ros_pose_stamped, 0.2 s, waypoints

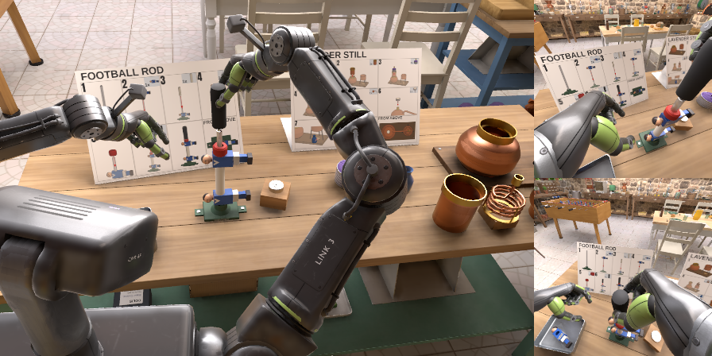R 573 -185 1122, -5 55 -83, 100 7 -2, 16, tips 15 25 124, 15 69 125, 7 45 63, -10 43 56, -22 41 51. L 561 -59 1000, 3 -59 -81, -100 -8 2, 25, tips 15 -19 124, 15 -75 125, 6 -44 74, -10 -40 66, -22 -39 60. Base. Camera -266 -178 1609, 76 -11 -65, -9 -99 6
right_pose: {position: {x: 0.5729, y: -0.1845, z: 1.1222}, orientation: {x: -0.656, y: -0.697, z: -0.192, w: 0.218}}
right_gripper: {position: 0.0164}
right_thumb: {thumb_x: 0.0151, thumb_y: 0.0254, thumb_z: 0.1239}
right_index: {index_x: 0.0151, index_y: 0.0687, index_z: 0.1249}
right_middle: {middle_x: 0.0067, middle_y: 0.0449, middle_z: 0.0628}
right_ring: {ring_x: -0.0100, ring_y: 0.0432, ring_z: 0.0557}
right_little: {little_x: -0.0217, little_y: 0.0414, little_z: 0.0512}
left_pose: {position: {x: 0.5611, y: -0.0593, z: 0.9997}, orientation: {x: 0.700, y: -0.643, z: 0.222, w: 0.218}}
left_gripper: {position: 0.0254}
left_thumb: {thumb_x: 0.0150, thumb_y: -0.0189, thumb_z: 0.1241}
left_index: {index_x: 0.0151, index_y: -0.0748, index_z: 0.1251}
left_middle: {middle_x: 0.0061, middle_y: -0.0438, middle_z: 0.0744}
left_ring: {ring_x: -0.0103, ring_y: -0.0399, ring_z: 0.0661}
left_little: {little_x: -0.0216, little_y: -0.0387, little_z: 0.0599}
base: {forward: 0.0000, left: 0.0000, turn_left: 0.000}

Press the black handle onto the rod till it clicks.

right_pose: {position: {x: 0.5723, y: -0.1856, z: 1.1169}, orientation: {x: -0.655, y: -0.698, z: -0.195, w: 0.216}}
right_gripper: {position: 0.0014}
right_thumb: {thumb_x: 0.0161, thumb_y: 0.0408, thumb_z: 0.1201}
right_index: {index_x: 0.0172, index_y: 0.0535, index_z: 0.1211}
right_middle: {middle_x: 0.0067, middle_y: 0.0449, middle_z: 0.0627}
right_ring: {ring_x: -0.0101, ring_y: 0.0435, ring_z: 0.0554}
right_little: {little_x: -0.0212, little_y: 0.0412, little_z: 0.0515}
left_pose: {position: {x: 0.5609, y: -0.0596, z: 0.9998}, orientation: {x: 0.700, y: -0.643, z: 0.222, w: 0.218}}
left_thumb: {thumb_x: 0.0151, thumb_y: -0.0184, thumb_z: 0.1242}
left_index: {index_x: 0.0150, index_y: -0.0749, index_z: 0.1251}
left_middle: {middle_x: 0.0057, middle_y: -0.0435, middle_z: 0.0742}
left_ring: {ring_x: -0.0103, ring_y: -0.0399, ring_z: 0.0660}
left_little: {little_x: -0.0214, little_y: -0.0386, little_z: 0.0600}
base: {forward: 0.0000, left: -0.0001, turn_left: 0.000}
